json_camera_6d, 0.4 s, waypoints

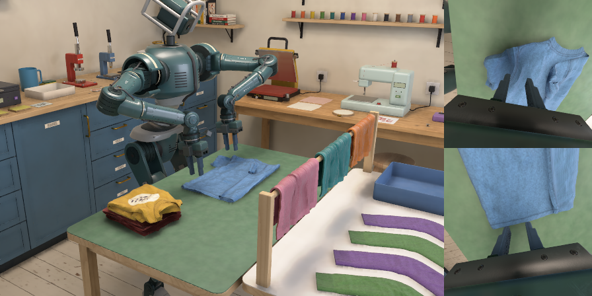R -99 92 1766, 12 96 25, 83 4 -55, 32. L 43 -2 2039, 12 96 25, 84 4 -53, 32. Base. Camera 1534, 0 -94 -33
{"right": {"position": [-0.099, 0.092, 1.766], "rotation": [0.541, -0.277, 0.794, 0.833, 0.042, -0.552], "gripper": 0.032}, "left": {"position": [0.043, -0.002, 2.039], "rotation": [0.523, -0.272, 0.808, 0.844, 0.035, -0.534], "gripper": 0.032}, "base": [0.000, 0.000, 0.000]}

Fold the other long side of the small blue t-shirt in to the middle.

{"right": {"position": [-0.145, 0.100, 1.803], "rotation": [0.540, -0.274, 0.796, 0.842, 0.177, -0.510], "gripper": 0.032}, "left": {"position": [-0.006, 0.004, 2.075], "rotation": [0.531, -0.272, 0.802, 0.847, 0.171, -0.503], "gripper": 0.032}, "base": [0.000, 0.000, 0.000]}
